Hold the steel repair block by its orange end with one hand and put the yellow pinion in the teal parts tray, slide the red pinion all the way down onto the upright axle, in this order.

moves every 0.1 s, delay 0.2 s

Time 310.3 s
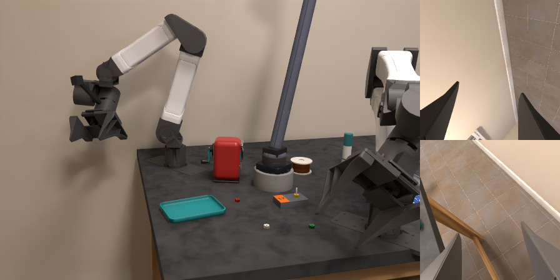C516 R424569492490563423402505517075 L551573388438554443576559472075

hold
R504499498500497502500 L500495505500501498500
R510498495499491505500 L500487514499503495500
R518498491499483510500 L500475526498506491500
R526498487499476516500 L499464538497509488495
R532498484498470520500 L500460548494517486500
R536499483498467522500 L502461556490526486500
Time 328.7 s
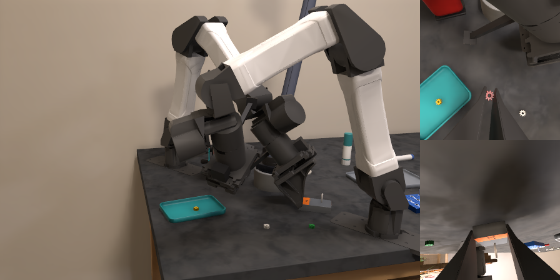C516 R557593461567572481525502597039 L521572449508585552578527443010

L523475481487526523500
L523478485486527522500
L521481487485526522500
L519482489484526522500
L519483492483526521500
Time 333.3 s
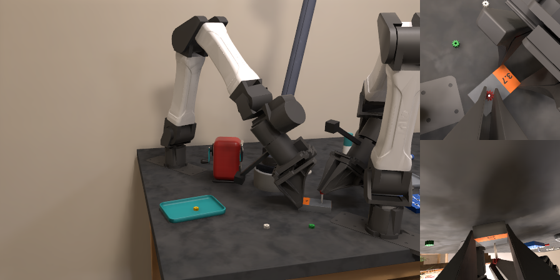C516 R557593461567572481525502597039 L565588464448583483463496593010

hold
L501502500
hold
L501502500501500499509
L501503500
L502505500
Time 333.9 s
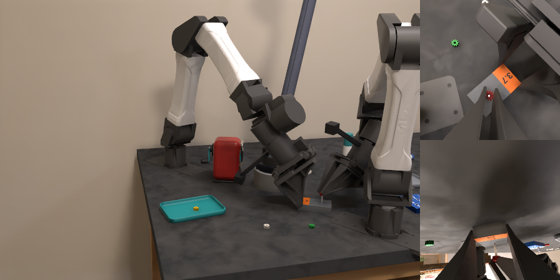C516 R557593461567572481525502597039 L565589464447583483464496593010

L502507501
L502510501501499499509
L502512501
L502512501501499498500
L502511501
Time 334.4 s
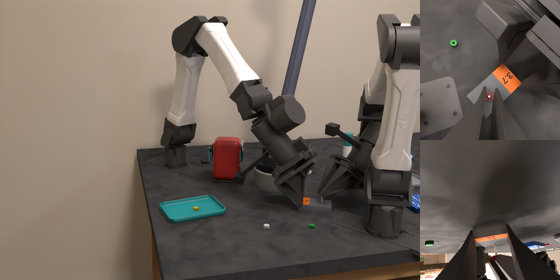C516 R557593461567572481525502597039 L564591464446583483464496593011

L502510501
hold
hold
hold
L502503501501500498511
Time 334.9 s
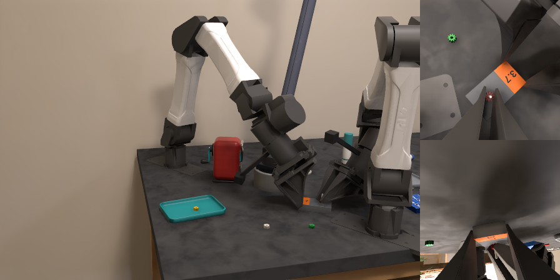C516 R557593461567572481525502597039 L565594464447583483464496593011

hold
hold
hold
L503498503
L504489503
L508479503
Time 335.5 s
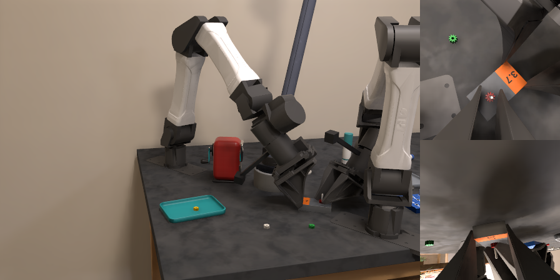C516 R557593461567572481525502597039 L565594464447583483464496593022

L513472503
L518470503499499499500
L523471505
R494504501500500502500 L524474506
R491502501500496502500 L521479505
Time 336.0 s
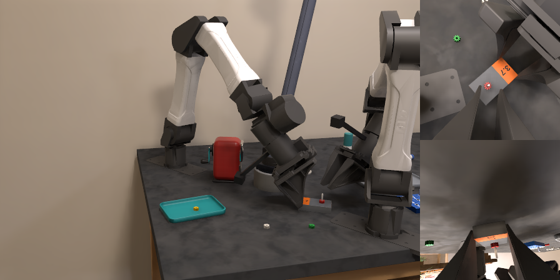C516 R557593461567572481525502597039 L570583466448584484464496593022

R488502501500491502500 L515485503499499499500
R486504502501487503500
R485505502500486503500
R486504502500486502500
R485504503500486502500
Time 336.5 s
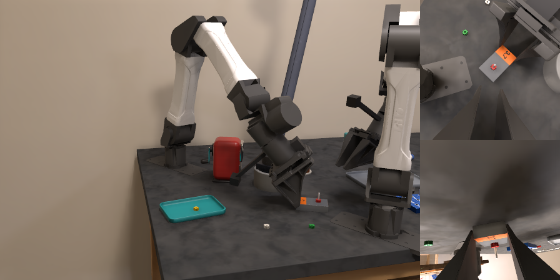C516 R554594461569572489513503599039 L577576468449584483463497593022

R485503503500485502500
R486503503500485502500
R487503502500485502500
R488502502500486501500
R489502502500486501500
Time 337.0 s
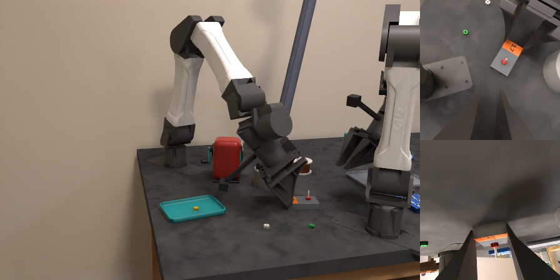C516 R548594461569573504490504599039 L577576468449584483463497593022

R490501502500487501500
R492501502500490501500
R495500502500493500521
R497500502
hold
